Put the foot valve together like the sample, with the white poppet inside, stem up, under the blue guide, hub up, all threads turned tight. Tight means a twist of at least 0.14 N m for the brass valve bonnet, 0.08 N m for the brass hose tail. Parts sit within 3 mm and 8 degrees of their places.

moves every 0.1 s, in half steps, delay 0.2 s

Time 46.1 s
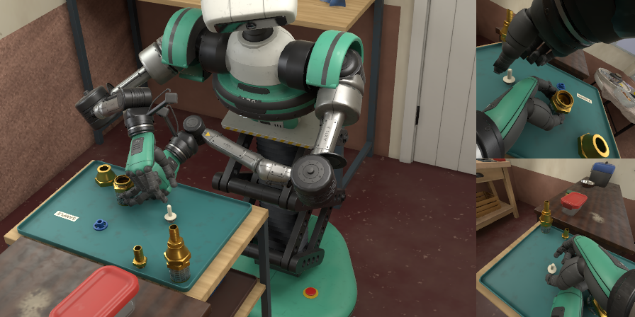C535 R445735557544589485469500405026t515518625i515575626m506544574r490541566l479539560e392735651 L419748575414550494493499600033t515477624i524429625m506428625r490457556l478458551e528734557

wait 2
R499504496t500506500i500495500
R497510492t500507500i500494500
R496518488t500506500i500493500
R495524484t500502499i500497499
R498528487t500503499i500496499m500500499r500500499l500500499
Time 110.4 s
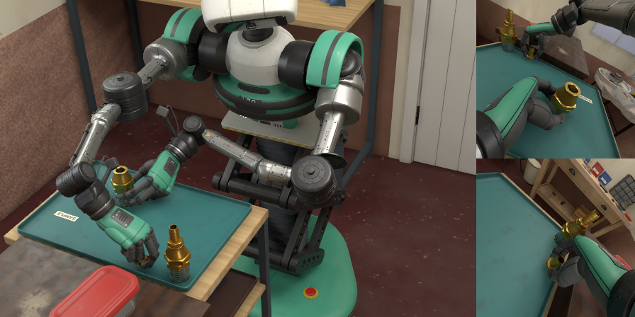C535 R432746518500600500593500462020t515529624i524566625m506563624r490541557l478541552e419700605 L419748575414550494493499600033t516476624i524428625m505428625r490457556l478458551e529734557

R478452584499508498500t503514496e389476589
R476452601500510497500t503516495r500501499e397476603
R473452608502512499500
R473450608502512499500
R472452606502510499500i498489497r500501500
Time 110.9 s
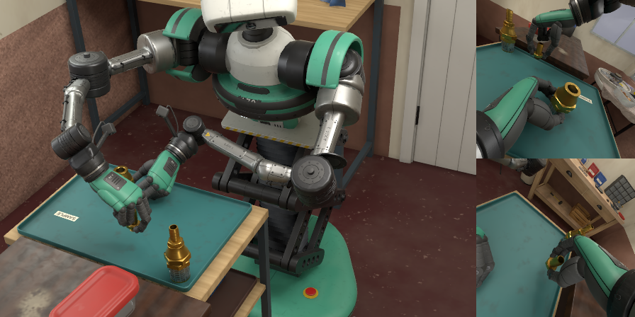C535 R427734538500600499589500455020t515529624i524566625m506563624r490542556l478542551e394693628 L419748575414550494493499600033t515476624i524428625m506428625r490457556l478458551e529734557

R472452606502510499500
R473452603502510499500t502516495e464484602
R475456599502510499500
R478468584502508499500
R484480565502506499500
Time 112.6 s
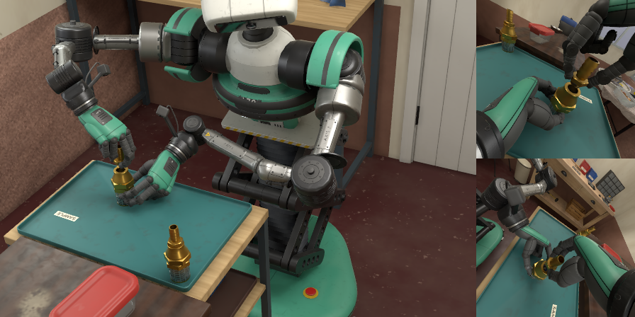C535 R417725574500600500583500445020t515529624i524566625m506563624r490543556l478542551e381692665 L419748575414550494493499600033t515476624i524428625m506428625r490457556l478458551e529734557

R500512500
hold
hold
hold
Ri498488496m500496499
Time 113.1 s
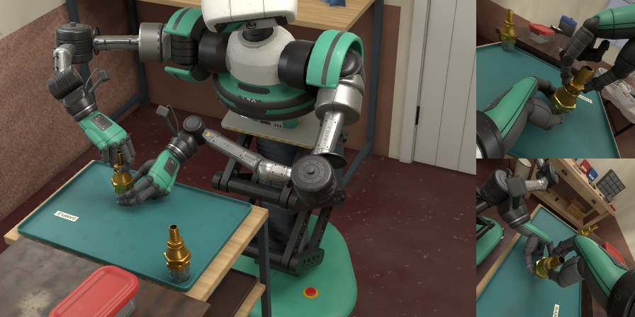C535 R417727574500600499583499444020t515529624i524565625m506562624r490543556l478542551e381693665 L419748575414550494493499600033t515476624i524428625m506428625r490457556l478458551e529734557

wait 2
R500504503501532502500t503518495
R500504503501566502500
R499502506500590500500e501490557
R502502506500600500500
R502502506500606500500
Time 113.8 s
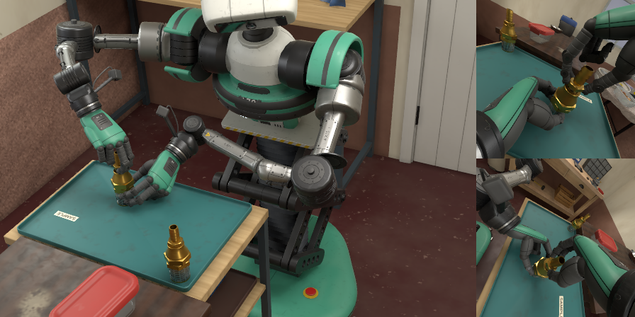C535 R417727574500600500557500418020t514529624i524565625m506562624r490543556l478542551e381692672 L419748575414550494493499600033t515476624i524428625m506428625r490457556l478458551e529734557

R504502505500608500500
R504502505500610500500
R504502505500612503500e501470449
R504502502500614503500t503516495m500497499
R504502502501614502500e515456406
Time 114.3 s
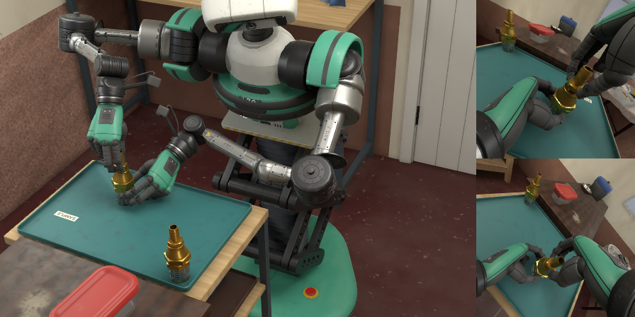C535 R417727576501600500467500406020t514529624i524565625m506562624r490543556l478542551e381688672 L419748576414550494493499600033t515476624i524428625m506428625r490457556l478458551e529734557

R506502501501614502500
R506502501501614502500e536456388
R507502500501614502500e551432399
R504502499501614502500e568410414
R502502499501614502500t504517495e579408425
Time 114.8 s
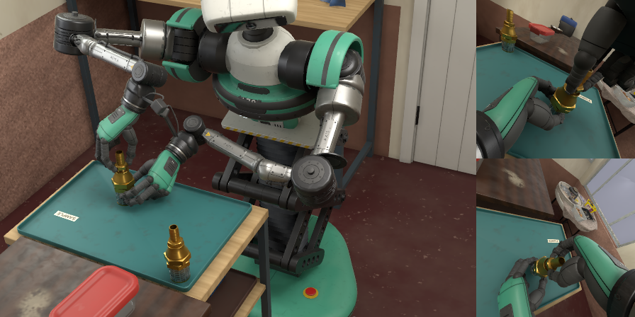C535 R418727576501600499403501476020t514529624i524566625m506563624r490543556l478542551e388676647 L419748575414550494493499600033t515476624i523428625m506428625r490457556l478458551e529734557

R502502499503616500500e587412437
R502500499501616502500e579438443
R500500497501614502500e565464451
R500502497501604502500e553478460
R500502497500588500500e576456468
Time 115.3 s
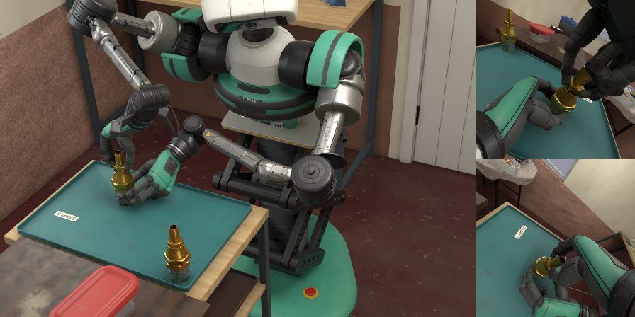C535 R419727575500600500427500569020t515529624i524566625m506563625r490543556l478542551e407659632 L419748575414550494493499600033t515476624i524428625m506428625r490457556l478458551e528734557

R499500498498558501500e570454483
R499498498498526501500i498487496m500496499
hold
hold
hold
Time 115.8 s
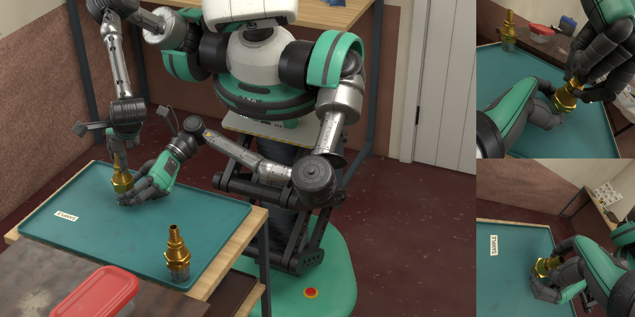C535 R419727575500600500463500593020t515529624i524566625m506563625r490543556l478542551e418652628 L419748575414550494493499600033t515476624i523428625m506428625r490457556l478458551e529734557

R500500500500498500500t503514496i498489497m500497499
Rt501506499i499495499m500499500
R500500500500498500500t500499500i500501500m500501500
R500500500500494500500t500499500m500501500
R500500500500466500500t500499500i500501500m500502500
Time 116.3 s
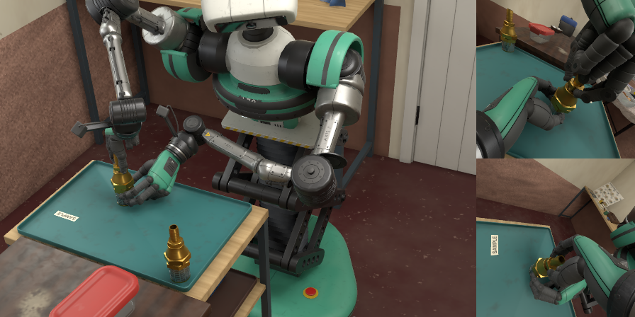C535 R419727574500600500462500593022t515528624i524567625m506563625r490543556l478542551e418652628 L419748575414550494493499600033t515476624i523428625m506428625r490457556l478458551e529734557

R498498501500436500500t500498500i500502500m500502500
R500496503502406499500t500496500i500504500m500505500e472492536
R498496501502390499500t500492500i500508500m500511500r500500503l500500503e445506549
R498496501500382497500i499506500m500511500r500499504l501498505e420528560
R500496500499382498500i499502500m500505500r500498507l501497504e413542568
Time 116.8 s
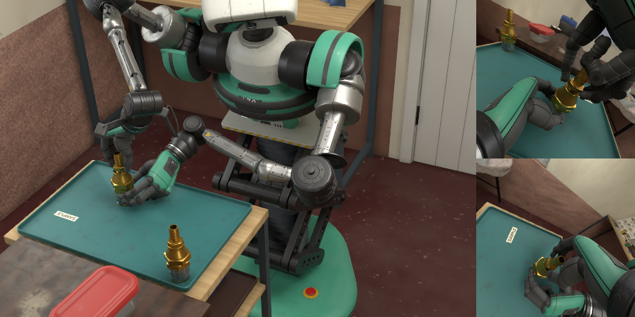C535 R419727575500600500416500554033t515523624i524572625m506570625r490543557l478542552e413651634 L419748575414550494493499600033t515476624i523428625m506428625r490457556l478458551e529734557

R501496502500382500500l500498504e413552578
R501496502500380500500r499500503l500499504e418560587
R501496502500380500500r500500502l500500503e422572596
R500494503499382498500
R500498503499382498500
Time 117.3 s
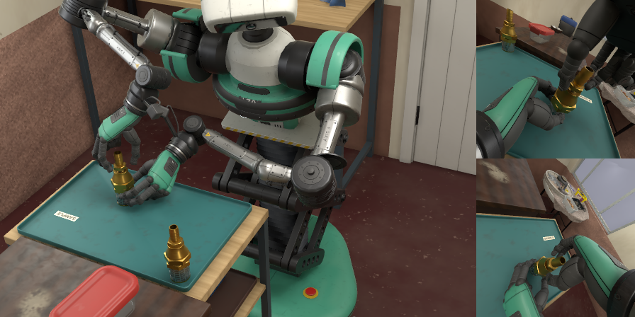C535 R419726575500600500411500454041t515519624i523575625m506575625r490541564l478539559e392664655 L419748575414550494493499600033t515476624i523428625m506428625r490457556l478458551e529734557

R498498501499382498500t500502500i500497500m500498500r500499501
R497496500500386500500t500504500i500495500m500495500e481556577
R497496500502394499500t500504500i500495500
R499496498500396497500t500504500m500495500
R498498497500398497500t500500501i500499500m501500500
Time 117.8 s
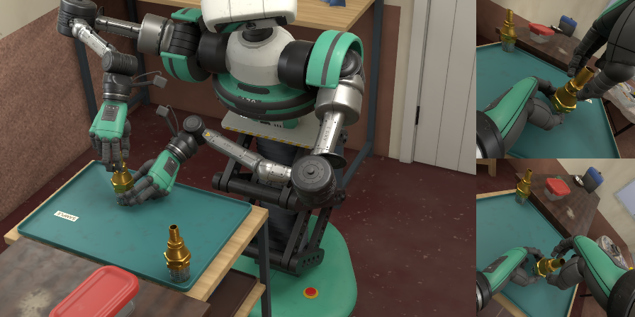C535 R418725575499600501492501400034t515522624i523570625m506571625r490540566l478539559e384680676 L419748575414550494493499600033t515476624i523428625m506428625r490457556l478458551e529734557

R496498498500396497500t500506499i500496499m500497499
R498498497500392497500t500502500i500499500m500499500
R499498496502386496500t500506499i500497500m500497500
R500496497500382497500t500499500i500501500m500501500
R500496497500386497500t500507499i500497499m500497499r500500499l501500499
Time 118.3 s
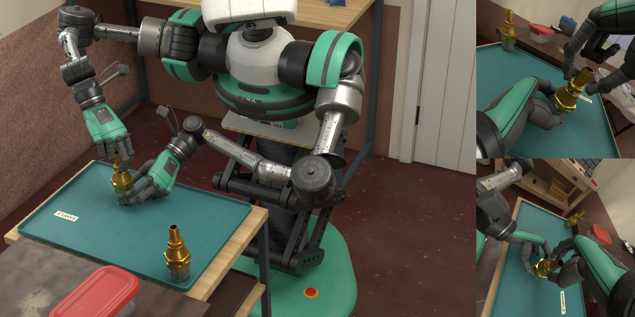C535 R418724575499600500576501435026t515527624i523567625m506568625r490540566l478539559e382685669 L419748575414550494493499600033t515476624i523428625m506428625r490457556l478458551e528734557

R500496497500398497500t500501500i500497500m500497500r500500501l501500500e516494408
R502498499502420499500t500502501r500500501
R502498499501456502500t500496501i500497501m500497501l500500501
Ri500496500m500496500
Rt500498500i500496500m500496500
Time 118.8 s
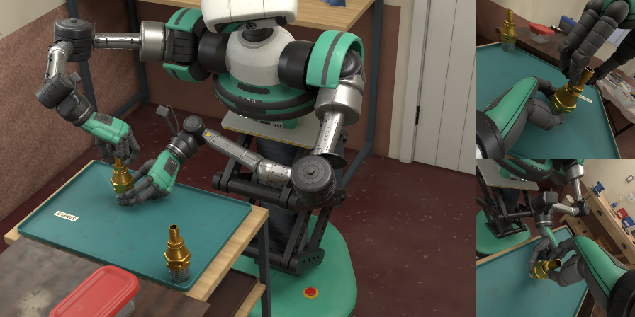C535 R418724575500600500600500506020t515529624i523563625m506565625r490540566l479539559e385685651 L419748575414550494493499600033t515476624i523428625m506428625r490457556l478458551e529734557

R498500501500512500500t500508498i500497499m500498499r500500499
R498500501500544500500t501519495i499493498m500494498r500500497l500500498
R500500503500576500500t500503500i500499500m500498500r499500500l501500500
R500498503498602501500t501505499i499495499m500497500r499500500l500500499e485500589
R502500503498612501500t503515495i498490497m499493497r500501498l500501498
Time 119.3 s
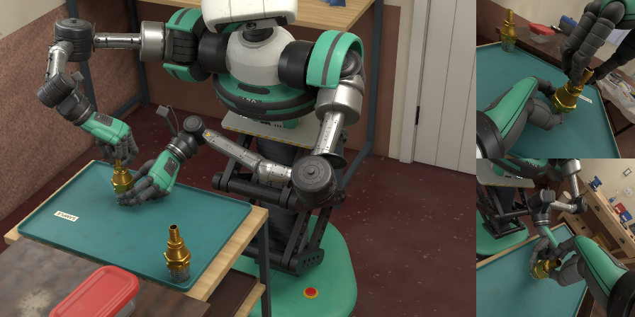C535 R418724575500600500596500470013t514531624i524559625m506560625r490540565l479539559e383685657 L419748575414550494493499600033t515476624i523428625m506428625r490457556l478458551e529734557

R502498503498616501500t504522492i498489495m499491495r500500497l501500497
R504500502498614501500t504518494i498491496m500493496r500500497l501501497
R503498500498610501500i498490496m500493497r500500497e505490544
R503498500497606500500i498490497l500500498
R501498502498606501500t504516495r500501497l500500498
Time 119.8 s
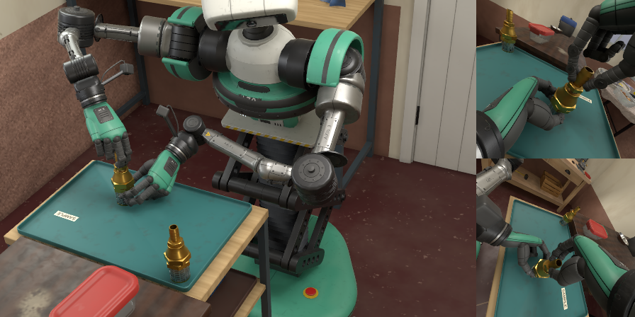C535 R418724575500600501536501407011t514532624i523558625m506558624r490540561l479540555e382685676 L419748575414550494493499600033t514476624i524429625m506428625r490457556l478458551e529734558

R501498502500606500500t504515496m500493498l500500498e509460476
R502500499501612502500t504514496i499492498m500494498r500501497l500501498
R502500499501616502500t504513496i499493498m500495498l500501498
R502500499502620503500t504512497i499494498m500496498r500501498l500501498e533430400 Lt502482496
R499500498502622503500t504510497
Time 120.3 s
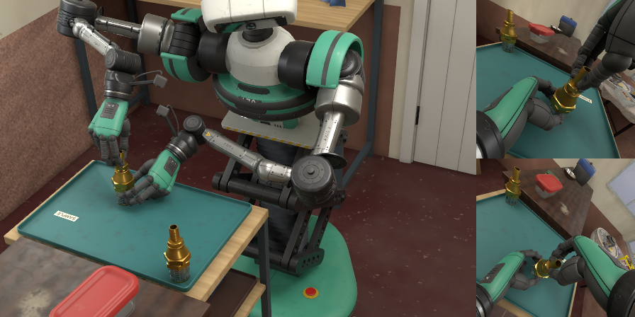C535 R418724575501600499444500417011t514532624i523558625m506558625r490541557l478541552e385675668 L419748576414550494493499600033t514476624i524429625m506428625r490457556l478458551e529734557

R499500498502622503500t504509498i499495499m500497499r500501499e553444387
R500500497502620503500t504508498
R500500500502620503500t504507498i499495498e563462405
R500500500501620502500t503506498i499495498m500498498e571454421
R500498500501622502500t503505499i499496498m500498499e571460434
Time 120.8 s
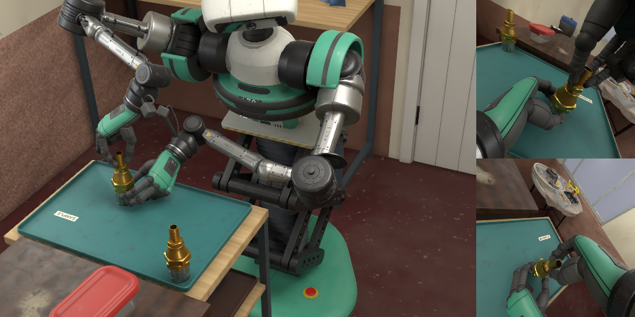C535 R418724575501600499400501507012t515532624i524559626m506559625r490542556l478542551e397663643 L419748575414550494493499600033t516476624i524428625m506429625r490457556l478458551e529734557

R500498500501620502500t503506499i499494498e564474442
R500498500503606500500t503510498i499492498m500496499 Lt500483496
R500498500503586500500t503510497i499492497m500496498e543484470 Lt499483496
R498498501500566500500i498492497m500495498e563460480 Lm500507498
R500496500498538501500t502508498i498493498m500496499 Li499509498
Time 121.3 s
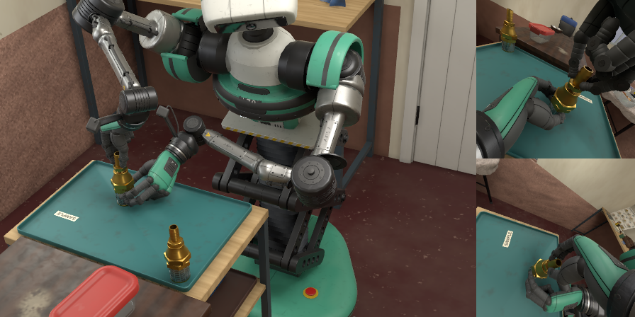C535 R418724574500600500453500588011t516532624i524559625m506558624r490542556l478542551e411657630 L419748575414550494493499600033t516476624i523428625m506429625r490457556l478458551e529735557

Rt502509498i498492498e522484496
Rt502506499i499493498m500497499
Rt502505499i499495498m500498499r500500501l501500501
Rt501503499i499497499m500499499l500500501
R501498502500498500500t500501500i500499500m500499500r500500499l499500500
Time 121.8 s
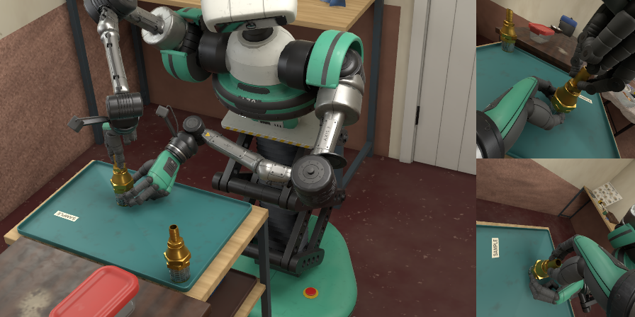C535 R418724574500600500463500593012t515531624i524559626m506558625r490542557l478542551e417652629 L419748575414550494493499600033t515476624i523428625m506429625r490457556l478458551e529734557

Rt500499500i500501500m500501500r500500499l500500499
R500498500500498500500t500499500i500501500m500501500
R500498500500488500500t500498500i499502500m500502500
R501500502500460500500t500498500i500502500m500503500
R502500503502430499500t500494500i500508500m500509500r500499502l500499501
R502498503502404499500t500496500r500497503l500499503
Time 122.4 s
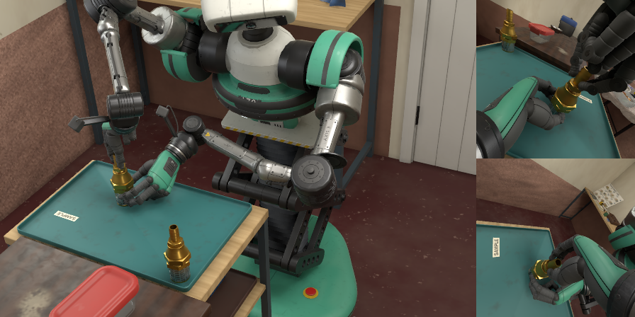C535 R418724574500600500457500590017t515529625i524561626m506560625r490542556l478542551e417651630 L419748575414550494493499600033t515476624i523428625m506429625r490457556l478458551e529734557

R502498503502388499500t500498500m500505500r500499506l501497504e447506553
R504500505500382500500i500501499r500499504l501499505e420530563
R502502503499380498500r500500503e409548569
R501500502499380498500r500500502l501499503e415552579
R501498502500382500500r500500502l500500502e418566587
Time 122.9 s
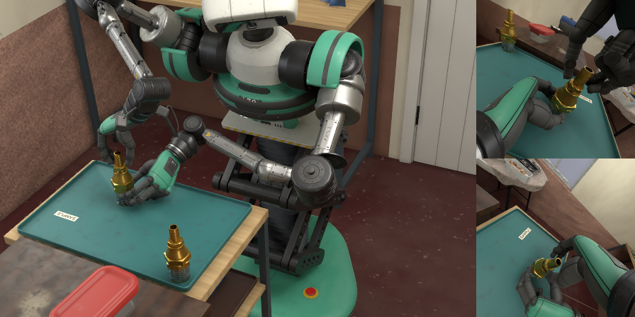C535 R419724575500600500402500522028t515525625i524568625m506568625r490540562l479539556e403655643 L419748575414550494493499600033t515476624i523428625m506429625r490457556l478458551e529734557

R500500503500382500500r500500502l500500502
R498500501500382500500r500500502
R498498501500382497500 Lt498484496
R498500501502382499500r500500501e467568592
R497498500499388498500
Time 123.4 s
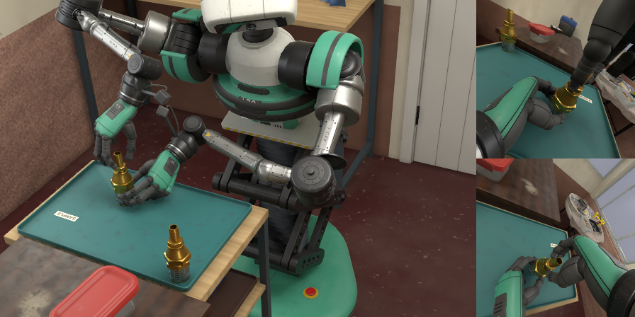C535 R418724575500600500433500426028t515525625i524568625m506568625r490540565l479539559e386672667 L419748575414550494493499600033t515476624i523428625m506429625r490457556l478458551e528735557

R497500500499394498500
R499502498500396497500
R498502497500396497500
R498500497500394497500
R498500497500392497500
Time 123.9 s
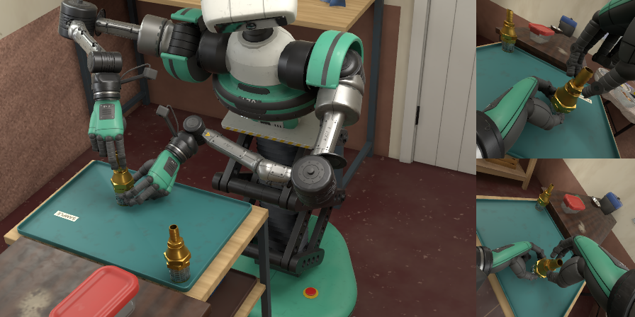C535 R418724575499600500523501403028t515525625i524568625m506568625r490540566l479539559e383684677 L419748575414550494493499600033t515476624i523428625m506428625r490457556l478458551e528734557

R500500497500386497500
R500500497502382499500
R502500496502388499500t500506500i500495500m500495500e511498402
R502500496502400499500i500491500
R502500499502428499500t500506500i500496500m500495500e517492432
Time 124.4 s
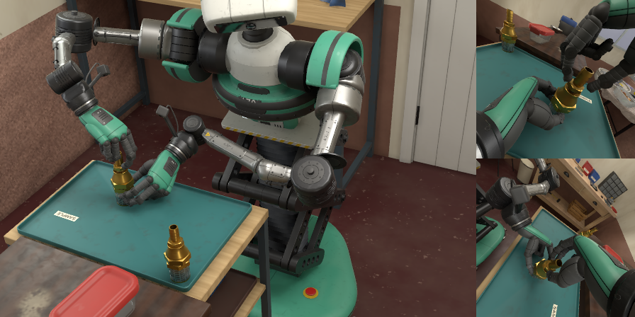C535 R417724575499600500594500465028t515525625i524568625m506568625r490540566l479539559e383685659 L419748575414550494493499600033t515476624i523428625m506428625r490457556l478458551e528735557

R500498500500464500500t500502500i500496500m500495500
R501498502500490500500t500506498i499499499m500497499
R501500502t501515495i499494498m500495497r500501498l500501498
R500500500500518500500t502521492i498492497m499493496r500500497l501500497
R500500500501550502500t502518493i498491497l501501497
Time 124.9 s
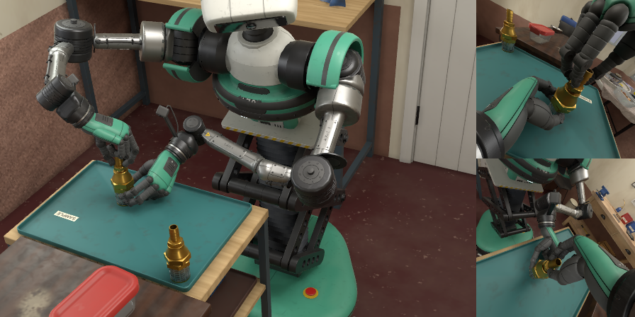C535 R418724575500600500600500506014t515532624i524561625m506561625r490540565l479539559e385684650 L419748575414550494493499600033t515476624i523428625m506428625r490457556l478458551e528734557

R500498503500582503500t502519493i498489496m500492497r500500497l501501498
R500498503498604501500i498488496m500492497r500500497l500500498e486502591
R500498503498614501500l500500498 Lt500484496
R501498504498616501500i499490497r499500497l500500498
R502498503497614500500t503517494i499491497m500494497l500501498e503494568
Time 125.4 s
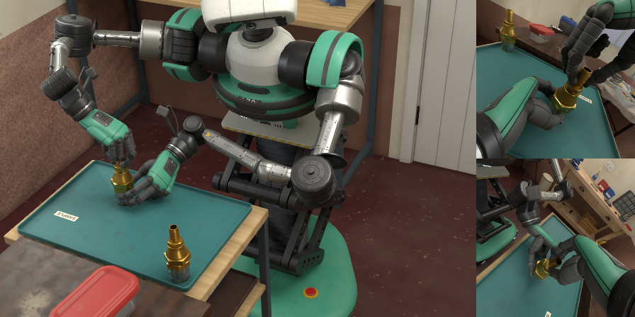C535 R417724575499600500586501448011t514534623i523560625m506560624r491540561l479540555e382685668 L419748575414550494493499600033t515476624i523428625m506428625r490457556l478458551e529733558

R504498502497608500500
R503498500500606500500t504515495i498492498m500494498r500501498l500501498
R503498500500606500500m500494498
R503498500501608502500t504514496i498493498m500495498r500501499e509456468
R501498502501612502500t504513496i499494498r500501499
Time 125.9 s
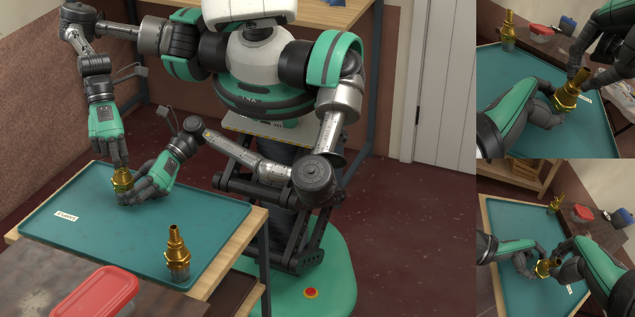C535 R418724575501600500506500400011t514534624i524560625m506560624r490541557l478541552e383683677 L419748575414550494493499600033t515476624i523428625m506428625r490457556l478458551e529734557

R500498500502618503500m500496498r500502499
R500498500502622503500t504512496e536428398
R500498500502622503500
R500498500502622503500t503511497e554446389
R502498499502620503500
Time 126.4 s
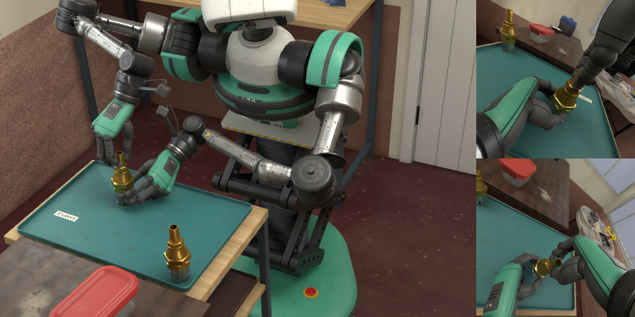C535 R418724575501600499419500442011t515534624i524560625m506560624r490543556l478541551e389668657 L419748575414550494493499600033t515476624i523428625m506428625r490457556l478458551e529734557

R502498499502620503500e565462406
R502498499501622502500m499497499e569460423
R500498500501622502500e568466434
R500498500503618500500t503509497i499495498e559476445
R500496500501602502500t501503499i499498499m501499499e543488460
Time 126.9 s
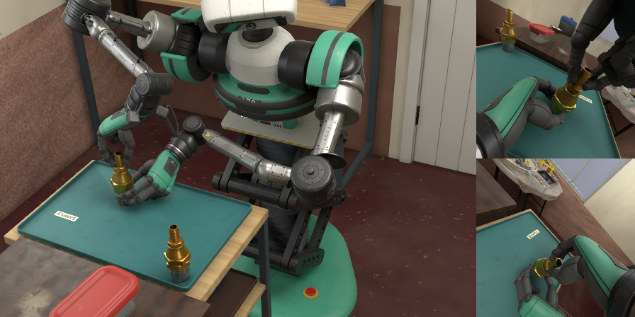C535 R418724575500600499409501542011t515534624i524560625m506560624r490543556l478541551e405658635 L419748575414550494493499600033t515476624i523428625m506428625r490457556l478458551e528735557

R500498500501584502500t500499500i500501500m501501500e554472472
R498498501500560500500t500499500m501501500e561462484
Rt500498500i500502500m500502500
R501498502500508500500t500498500i500502500m500503500
R498498501t501498500i500503500
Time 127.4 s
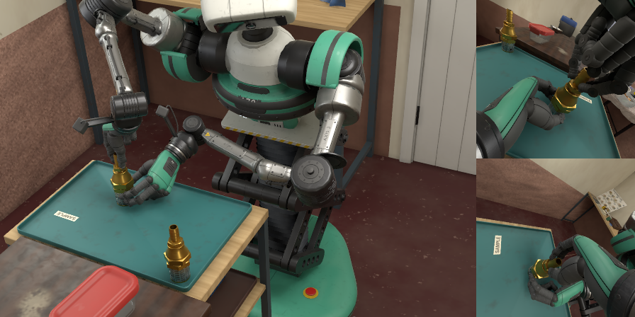C535 R419724574500600500463500593016t514531624i524562625m507561624r490543556l478541551e417652629 L419748575414550494493499600033t515476624i523428625m506429625r490457556l478458551e528735557

Ri500501500m500501500
R501500502500482500500t500496500i500504500m500504500r500500503l500499501
R501500502500450500500t500496500m500504501r500499504l500498505e502484516
R501500502500416497500r500498507l500499504
R502498503500394497500r500499504e467492545
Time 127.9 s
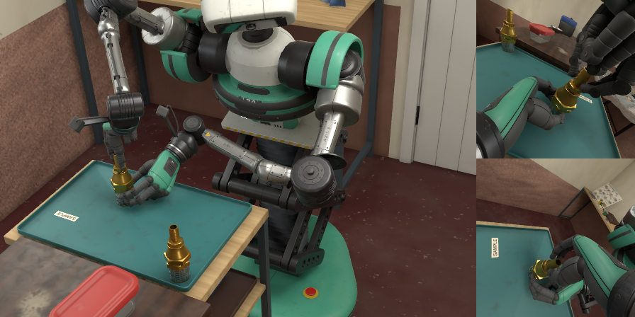C535 R419724575500600500456500590023t515528624i524566625m507566624r490543558l478541552e417651630 L419748575414550494493499600033t515476624i523428625m506429625r490457556l478458551e528735557

R502500503502384499500m500501500r500500503l501500502e437514555
R501500502500382500500r500500502e418532564
R501500502500382500500l500500502e410548570
R501500502499382498500r500500502l500500502e407566580
R500500503499380498500r500500502
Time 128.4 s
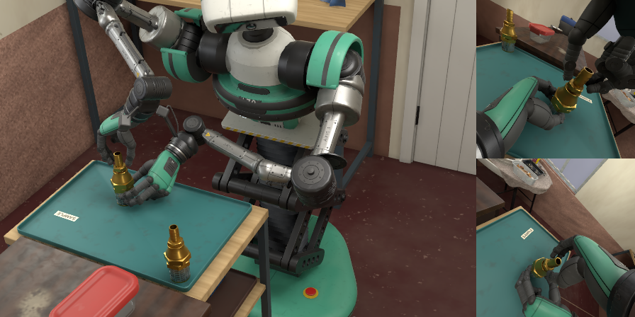C535 R419724575500600500401500515027t515526624i524568625m507568625r490541564l479540557e402655644 L419748575414550494493499600033t515476624i523428625m506429625r490457556l478458551e529734557

R498500501500380500500r500499501
R498498501500382500500l500500501
R500500500502382499500
R498500501500384497500e471570584
R497500500499390498500l501499500
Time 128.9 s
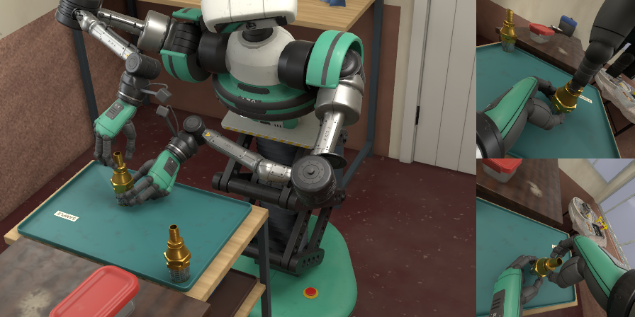C535 R418724575500600500437500422027t515526624i524568625m507568625r490540566l478540559e386673668 L419748575414550494493499600033t515476624i523428625m506429625r490457556l478458551e529734557

R497500500499396498500
R498502497500396497500
R498502497500396497500
R498500497500394497500
R498500497502390496500
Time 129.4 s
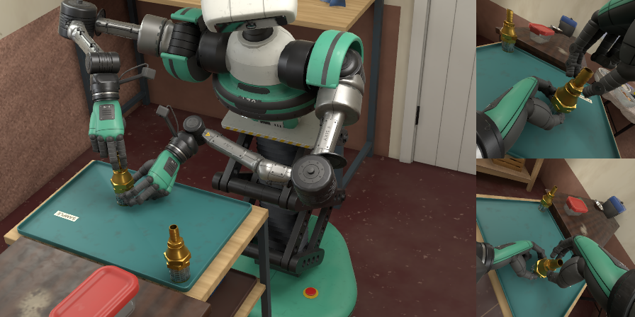C535 R418724575499600500528501404027t515526624i524568625m507568625r490540566l479539559e383684676 L419748575414550494493499600033t515476624i523428625m506429625r490457556l478458551e529734557

R499500496502384496500
R502500496500382497500t500501500i500499500m500499500
R503500498500390497500t500505500i500496500m500495500e513494408
R502500499502406499500
R502498499500440500500t500504500i500496500m500495500
